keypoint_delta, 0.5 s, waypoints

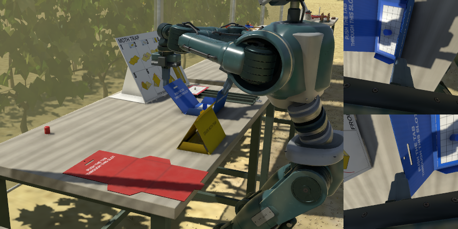R -16 400 1680, 1 100 0, 91 -1 -40, 0. L 212 405 1582, -36 92 16, 84 40 -37, 0. Base. Camera 503, 1 30 95, 100 -2 0

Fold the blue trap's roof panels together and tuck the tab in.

R493494503532500485531494485 L478530510456477519454463520 B500500500
